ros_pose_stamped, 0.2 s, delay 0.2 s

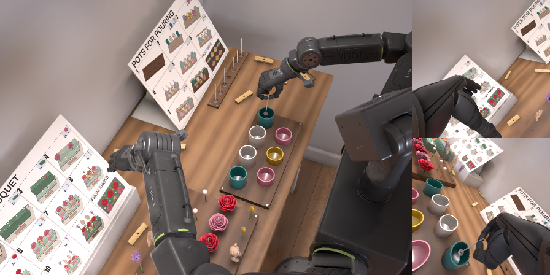R 389 -369 931, 8 4 -100, 86 50 9, 0, tips 15 31 91, 16 44 92, 5 36 61, -8 34 54, -18 33 49. L 541 118 1132, 0 0 -100, -99 17 0, 81, tips 13 10 103, 18 -89 104, 3 -90 105, -11 -90 102, -24 -88 86. Base. Camera 148 532 1993, 27 -53 -81, -91 -41 -4
right_pose: {position: {x: 0.3890, y: -0.3688, z: 0.9307}, orientation: {x: 0.500, y: 0.865, z: 0.038, w: 0.022}}
right_gripper: {position: 0.0000}
right_thumb: {thumb_x: 0.0145, thumb_y: 0.0314, thumb_z: 0.0907}
right_index: {index_x: 0.0159, index_y: 0.0438, index_z: 0.0917}
right_middle: {middle_x: 0.0053, middle_y: 0.0365, middle_z: 0.0609}
right_ring: {ring_x: -0.0082, ring_y: 0.0336, ring_z: 0.0542}
right_little: {little_x: -0.0178, little_y: 0.0331, little_z: 0.0491}
left_pose: {position: {x: 0.5411, y: 0.1178, z: 1.1323}, orientation: {x: -0.644, y: 0.765, z: 0.002, w: 0.001}}
left_gripper: {position: 0.0806}
left_thumb: {thumb_x: 0.0127, thumb_y: 0.0103, thumb_z: 0.1033}
left_index: {index_x: 0.0177, index_y: -0.0891, index_z: 0.1042}
left_middle: {middle_x: 0.0033, middle_y: -0.0896, middle_z: 0.1052}
left_ring: {ring_x: -0.0105, ring_y: -0.0901, ring_z: 0.1021}
left_little: {little_x: -0.0237, little_y: -0.0879, little_z: 0.0857}
base: {forward: 0.0000, left: 0.0000, turn_left: 0.000}

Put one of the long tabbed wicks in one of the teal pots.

right_pose: {position: {x: 0.3891, y: -0.3693, z: 0.8830}, orientation: {x: 0.501, y: 0.865, z: 0.032, w: 0.008}}
right_gripper: {position: 0.0003}
right_thumb: {thumb_x: 0.0148, thumb_y: 0.0322, thumb_z: 0.0907}
right_index: {index_x: 0.0161, index_y: 0.0426, index_z: 0.0918}
right_middle: {middle_x: 0.0052, middle_y: 0.0365, middle_z: 0.0609}
right_ring: {ring_x: -0.0082, ring_y: 0.0337, ring_z: 0.0542}
right_little: {little_x: -0.0172, little_y: 0.0330, little_z: 0.0496}
left_pose: {position: {x: 0.5410, y: 0.1178, z: 1.1323}, orientation: {x: -0.644, y: 0.765, z: 0.002, w: 0.001}}
